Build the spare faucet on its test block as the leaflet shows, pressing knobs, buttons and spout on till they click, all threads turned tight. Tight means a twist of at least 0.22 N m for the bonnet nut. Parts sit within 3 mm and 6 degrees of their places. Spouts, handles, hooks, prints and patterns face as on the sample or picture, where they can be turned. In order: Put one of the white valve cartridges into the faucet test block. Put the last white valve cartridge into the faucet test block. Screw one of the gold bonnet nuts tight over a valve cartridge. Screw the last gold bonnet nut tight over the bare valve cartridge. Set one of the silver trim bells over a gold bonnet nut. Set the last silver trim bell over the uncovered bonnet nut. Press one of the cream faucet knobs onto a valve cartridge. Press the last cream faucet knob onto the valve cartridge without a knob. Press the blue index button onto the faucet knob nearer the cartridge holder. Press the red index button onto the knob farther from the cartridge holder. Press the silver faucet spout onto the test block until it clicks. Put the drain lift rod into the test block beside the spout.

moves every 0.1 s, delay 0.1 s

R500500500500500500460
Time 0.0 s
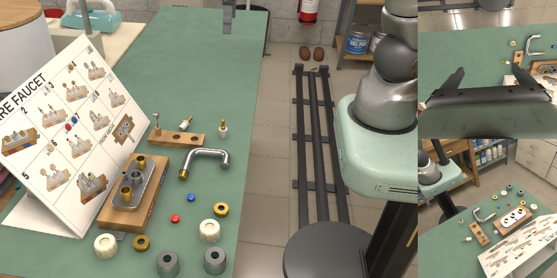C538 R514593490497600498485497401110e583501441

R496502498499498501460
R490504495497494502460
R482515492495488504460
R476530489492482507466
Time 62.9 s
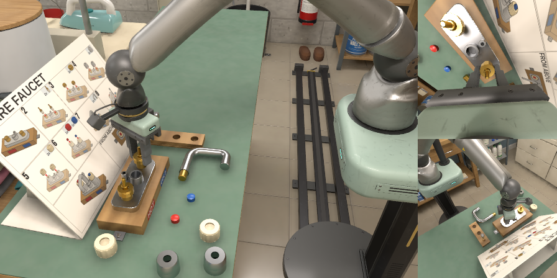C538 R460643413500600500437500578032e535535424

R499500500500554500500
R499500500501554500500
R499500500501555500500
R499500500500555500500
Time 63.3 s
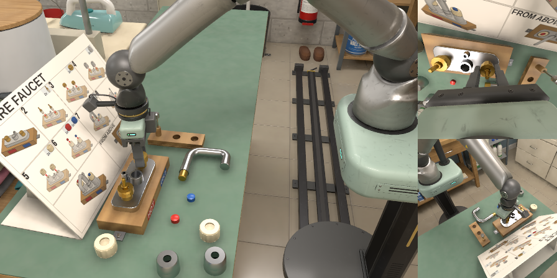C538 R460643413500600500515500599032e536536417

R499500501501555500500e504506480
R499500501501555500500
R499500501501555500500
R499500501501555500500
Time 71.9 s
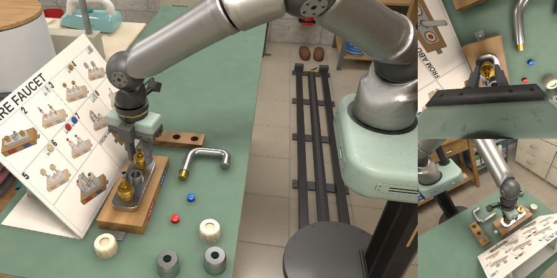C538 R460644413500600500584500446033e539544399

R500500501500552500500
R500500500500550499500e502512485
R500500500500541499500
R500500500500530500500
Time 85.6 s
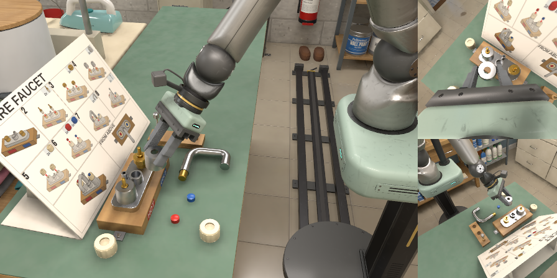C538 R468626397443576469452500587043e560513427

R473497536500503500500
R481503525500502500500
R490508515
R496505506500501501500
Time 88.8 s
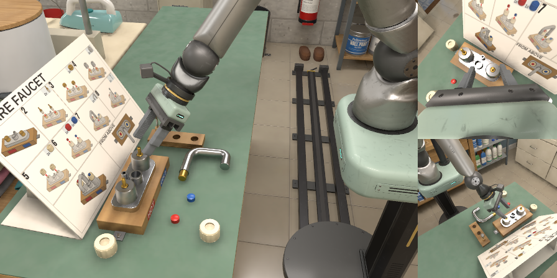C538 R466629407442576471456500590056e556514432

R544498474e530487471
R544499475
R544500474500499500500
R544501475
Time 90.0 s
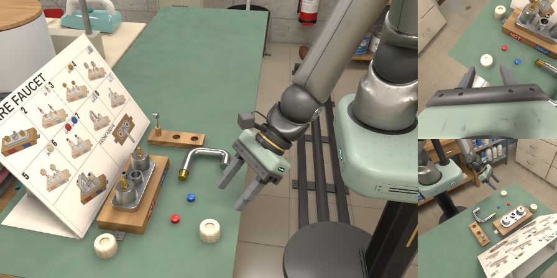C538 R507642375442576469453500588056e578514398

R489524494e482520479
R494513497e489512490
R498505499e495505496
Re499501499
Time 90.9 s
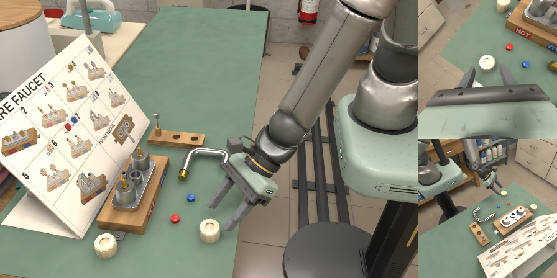C538 R504649373443576469453500588056e571522391

R489515494500500501500
R489515494
R492511495
R495506498
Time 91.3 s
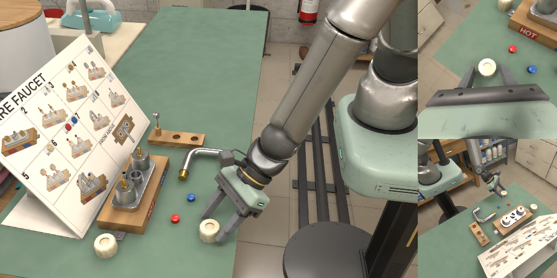C538 R499656370442575469453500588056e567528386

hold
hold
R501500500500500500460
R500500500500500500460
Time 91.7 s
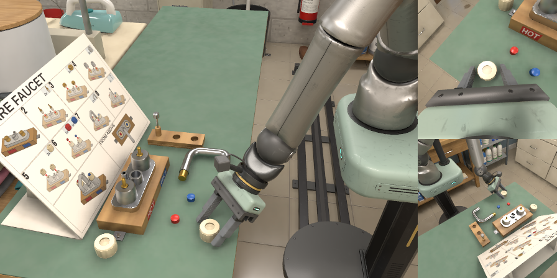C538 R498657370442575469453500588055e566528386

R500500500500500500460
R500500500500500500490
R500498500500500500490
R500491500500500500490
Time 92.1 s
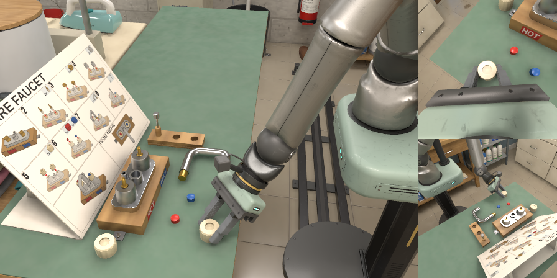C538 R498657370442575469453500588040e566528386

R498482501
R491471503
R483464506500501500500
R473464510500502500500
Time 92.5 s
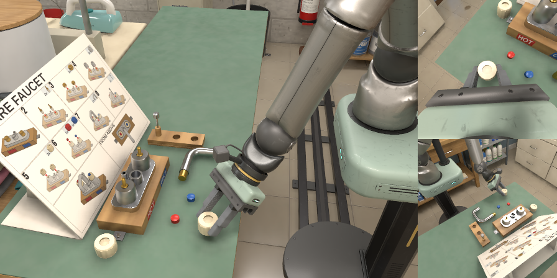C538 R497649370442575469453500588040e569523392

R465468512500502500500
R458474515
R456479516500502500500
R455483516
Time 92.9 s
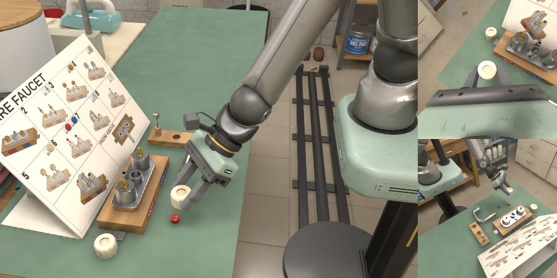C538 R480634377441575471455500590040e563516409

R455486516500501500500
R455489517499501500500
R459492515499501500500
R472500511500501500500
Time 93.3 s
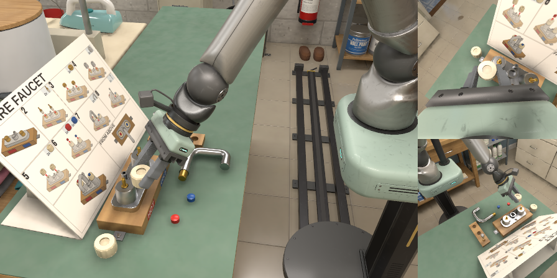C538 R460628384441575472457500590040e551519425

R484506506
R493505502
hold
hold
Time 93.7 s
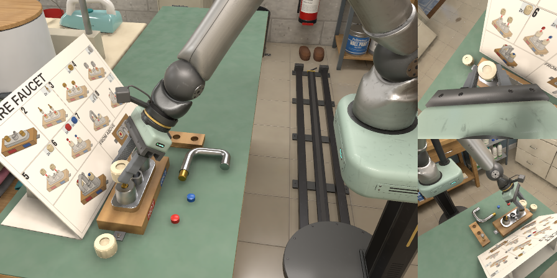C538 R453629387440575472458500591040e548521427

hold
R500504500
R500508500
R500511500
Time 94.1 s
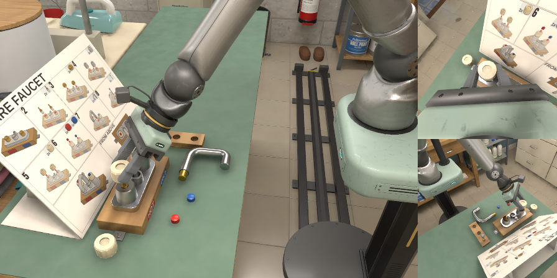C538 R454631387440575472458500591040e547522426

R500512500
R500515500500501499500
R501516500501501498500
R501517500501500498500
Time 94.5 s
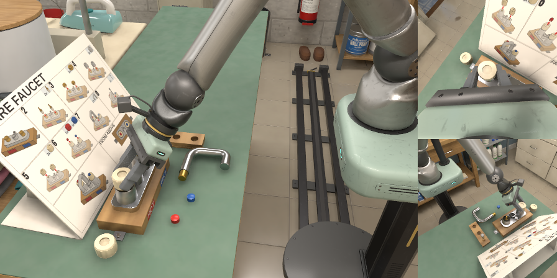C538 R454635387440576473459500591040e546524422

R502522500502500496500
R501522500
hold
R501517500501500497500
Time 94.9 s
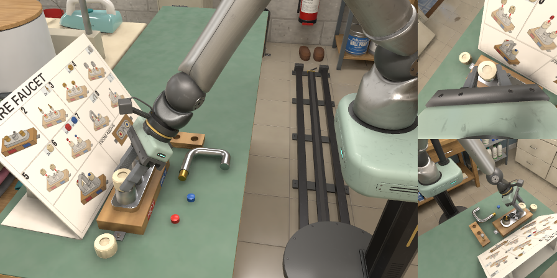C538 R454636387440575473459500591040e545524422

R501512500501500498500
R501506500501500498500
R500502500500500499500
R500500500
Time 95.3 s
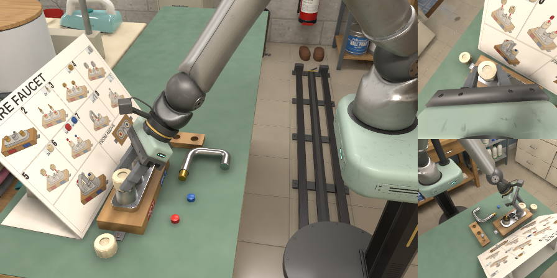C538 R454636387440575473459500591040e546524422

hold
hold
R500500499500500500510
hold
hold
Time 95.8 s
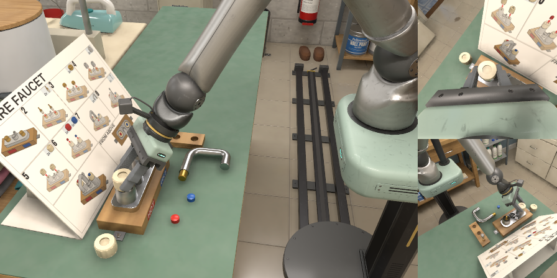C538 R454635386440575473459500591050e546524422

hold
R503497502
R509490504
R513482501501499498500
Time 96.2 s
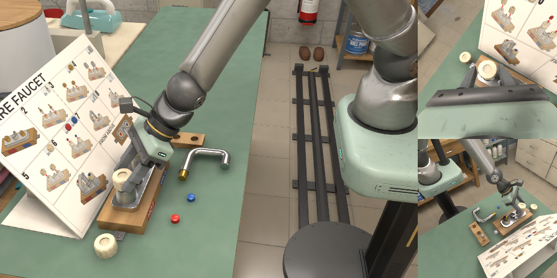C538 R455634387440575473459500591050e548522423

R514475492502498495500
R506479479504497493506
R494490462506497491500e480514514
R486506454506496488500e466530503
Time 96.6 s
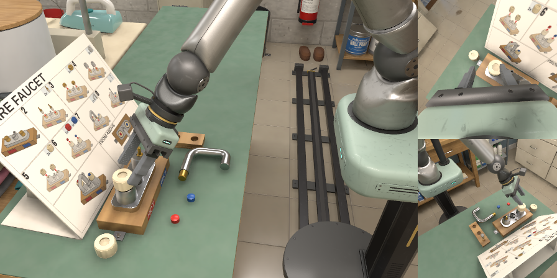C538 R458625378449582475455499589056e547521431

R484520459506496487500e461541492
R487532469506496488500
R490542482506496490500
R493540493505497492500
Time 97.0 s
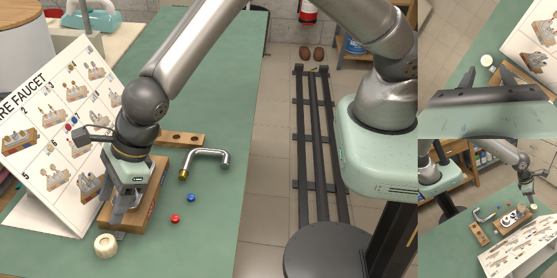C538 R451638364467592481450500586056e531540427

R495530496503498495500
R497517498501499497500
R499507500
hold
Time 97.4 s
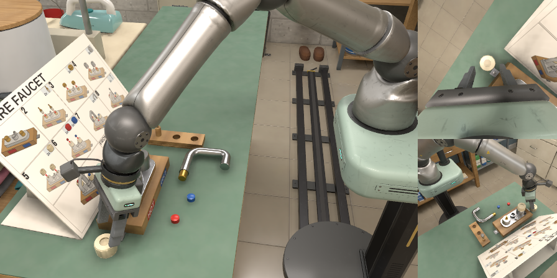C538 R450647364472595483448500585056e526548425

hold
hold
R498506498
R496512497
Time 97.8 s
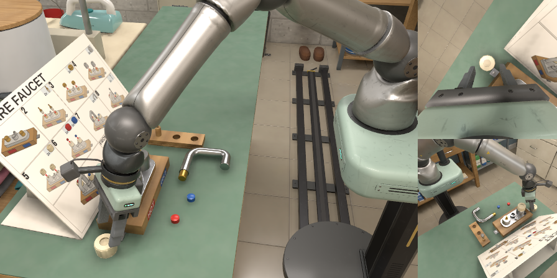C538 R450648363472594483448500585056e526548424

R494518496
R494519497
R496516497
R497510498
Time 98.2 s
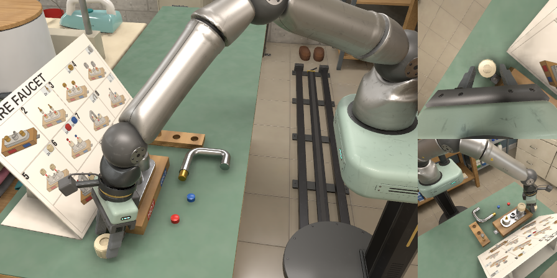C538 R447655362472595483448500585056e523554422

R499505499
hold
hold
R500500500500500500460
R500500500500500500460
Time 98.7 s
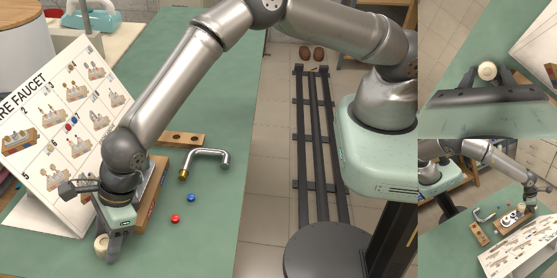C538 R447657362472594483448500585056e523555422

R500500500500500500460
R500500500500500500490
R500495500500500500490
R500487500500500500490
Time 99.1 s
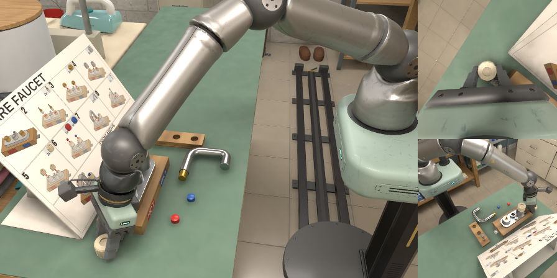C538 R447656362472595483448500585040e523555422

R500474502500502500500
R500462505500503500500
R502455510500504500500
R504453516500505500500e514470515
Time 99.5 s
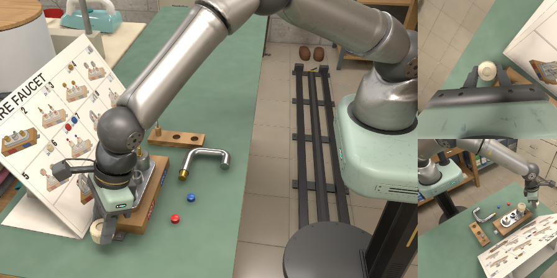C538 R447641364471594484452500587040e528546424

R506457525500506500500e516469520
R508465536500506500500e518469523
R509477544500506499500e518472526
R510488549500506499500e517476527
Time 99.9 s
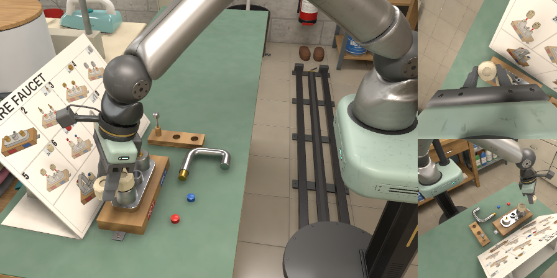C538 R451625379470594486460500592040e535532434

R511496551501506500500e516480526
R512500551501506500500
R511503550500505500500
R510507547500505500500
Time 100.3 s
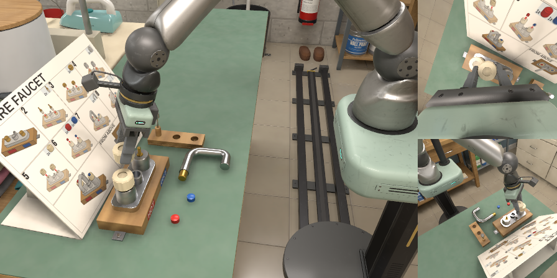C538 R456625398469594489467500594040e541526443

R508510537500504499500
R505512522500502499500
R502511511500501500500
R501505504
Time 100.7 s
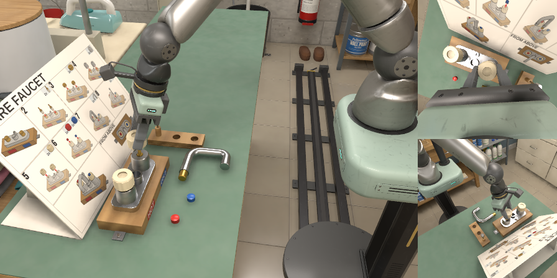C538 R459630412469594490472500596040e544523450

hold
hold
hold
R500504500
R500508500
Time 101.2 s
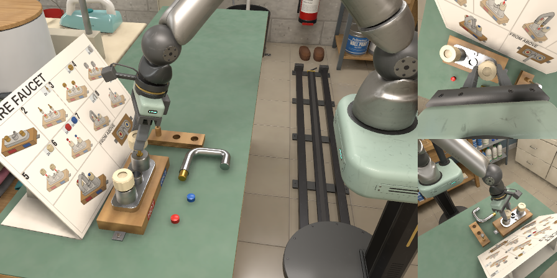C538 R459630412468594491472500596040e544523450

R500511499
R500512500
R500514500
R500516500500500499500
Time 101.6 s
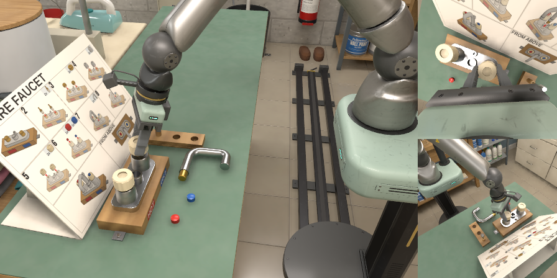C538 R459635412468594491472500596040e542525449

R501516500
R501521500501500498500
R501522500
R501520500
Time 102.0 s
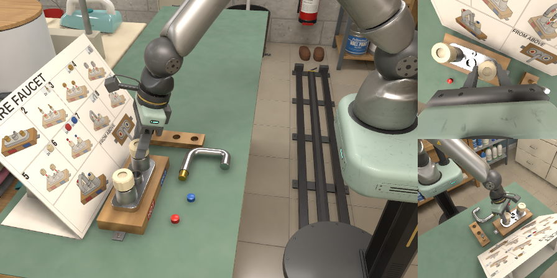C538 R459636412468594491471499596041e541526448

R501512500
R501507500500501498500
R501501500500501499500
R500497500
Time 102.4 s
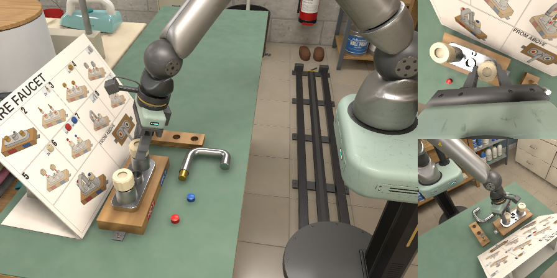C538 R459637412468594491472500596040e542526448

R500496500
hold
hold
R500500500500500500500
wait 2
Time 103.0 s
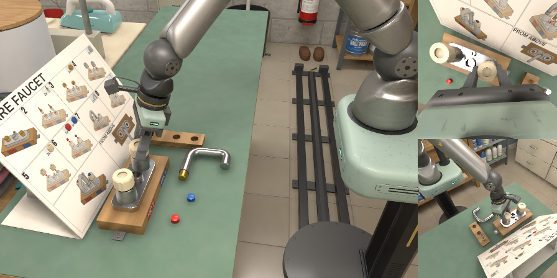C538 R459637412468594491472500596040e542526448

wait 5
R500500500500500500510
R500500500500500500509
hold
hold
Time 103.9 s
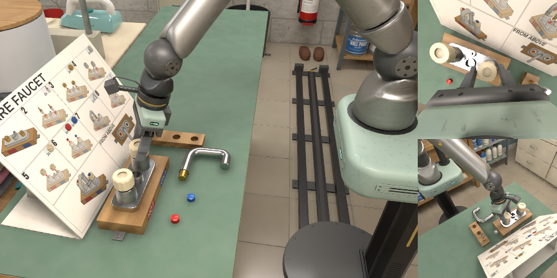C538 R459637412468594491472500596049e542525448

R501498500
R503490501
R507481501
R515478499499500501500
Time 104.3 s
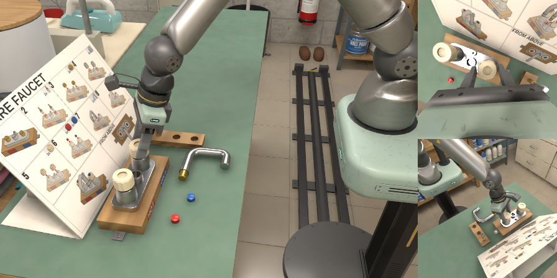C538 R460633413468594491472500596049e544523449

R524481494499500504484
R533493489498500507500
R537505485498500508500
R530510487498500507500
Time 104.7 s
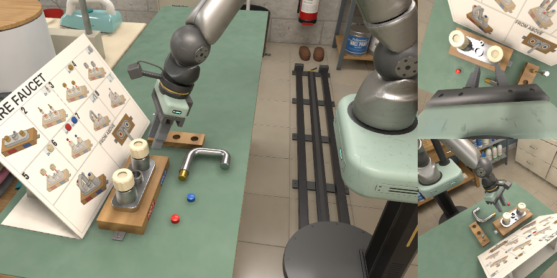C538 R473629408459591489472500596033e556513443

R521509489498500506500
R517509491498500505500
R517508491499500504500
R517509492499500504500
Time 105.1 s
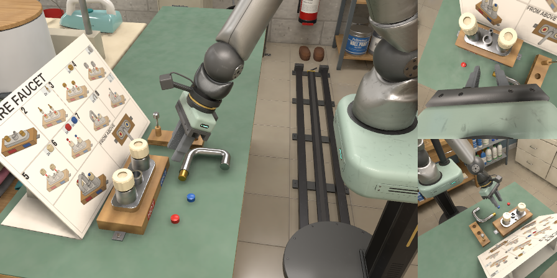C538 R482633404452587486472500596033e563511430

R515511492499500504500
R513512492499500505500
R512512493499500505500
R512513493499500505500e505508470
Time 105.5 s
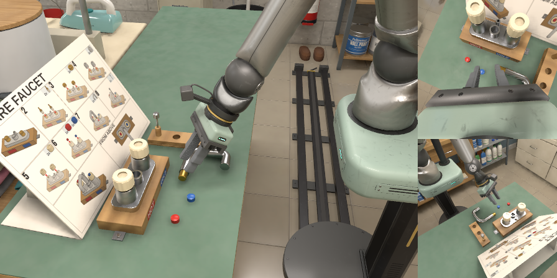C538 R488638400446583484472500596033e567513412

R511522492498500506500e497515468
R508530491498500507500
R504528493499500506500
R500519497499500504500
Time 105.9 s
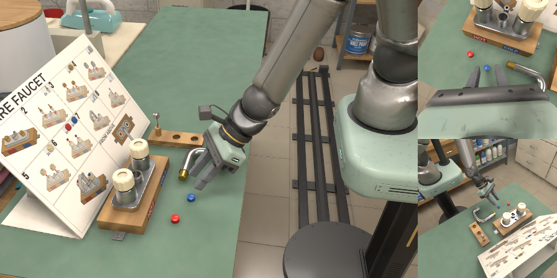C538 R491649396439577482472500596033e564521398

R499510500
hold
hold
R495506498
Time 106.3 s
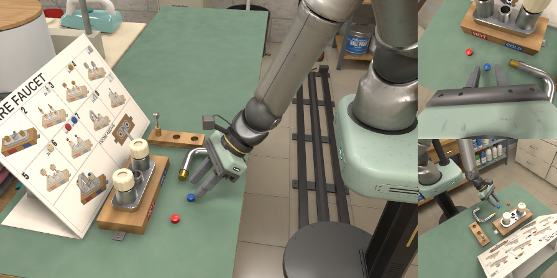C538 R491651396438576482472500596033e563524395

R491511496
R490512496
R493509497
R496505499
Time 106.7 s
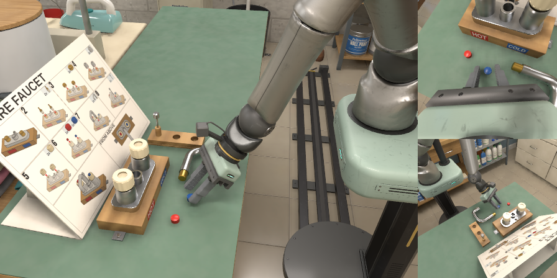C538 R487656395438576482472500596033e559528393

hold
hold
R500500500500500500467
hold
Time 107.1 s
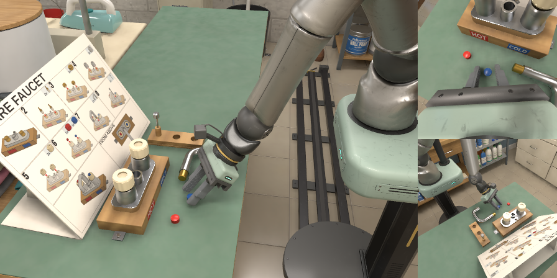C538 R487656395438576482472500596028e558529393

hold
hold
R500499500
R500491500
R499481501
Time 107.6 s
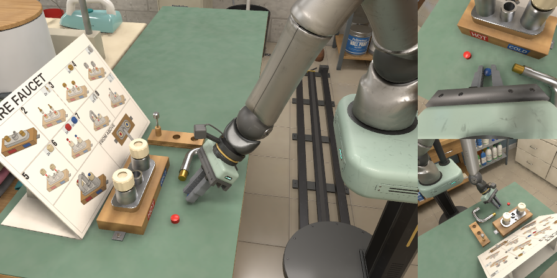C538 R487655395438576482472500596017e559527394

R495468503
R489460506
R481458511
R472461515
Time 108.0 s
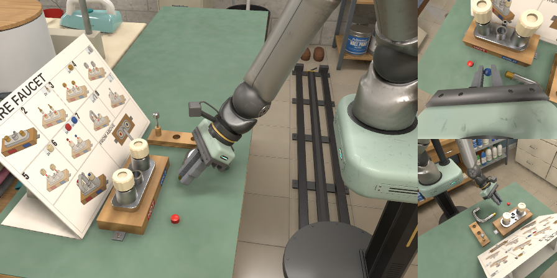C538 R482639398438576482472500596017e565516407

R465467519
R461473522
R460481522
R462487521
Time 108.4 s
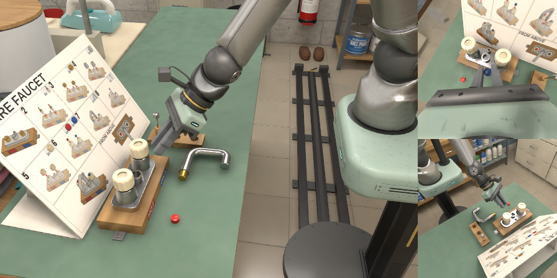C538 R468627406438576482472500596017e562512421

R472497516
R483504510
R493505504
hold
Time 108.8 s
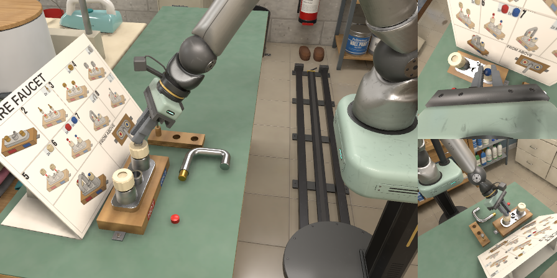C538 R458627412438576482472500596017e554515434

hold
hold
R500503500
R500507500
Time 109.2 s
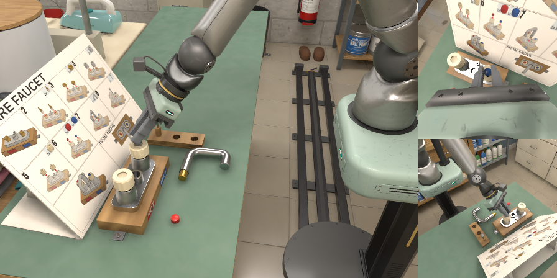C538 R458627412438576482472500596017e554515433

R500510500500500499500
R501511500
R501514500501500498500
R501519500501500496500
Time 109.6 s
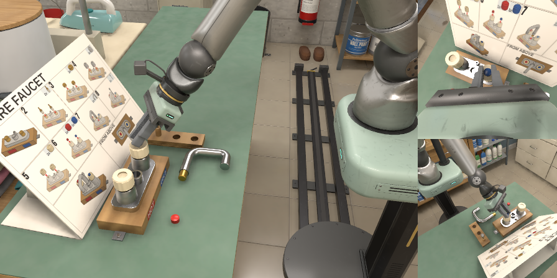C538 R458629412437576482472500596017e553516431

R501520500
R501517500
R501513500501501498500
R501509500
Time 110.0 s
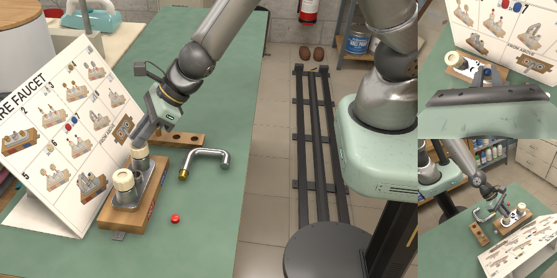C538 R458629412438576482472500596017e553517431

R501504500501500499500
R500500500e501499498
R500499500e501499499
R500499500500500500500e501499500
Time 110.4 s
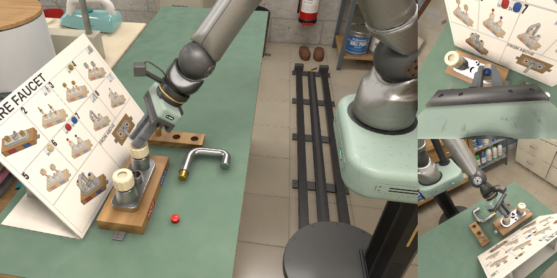C538 R458629412438577482472500596017e553517431

hold
hold
R501499500500500500510
R501499500500500500509
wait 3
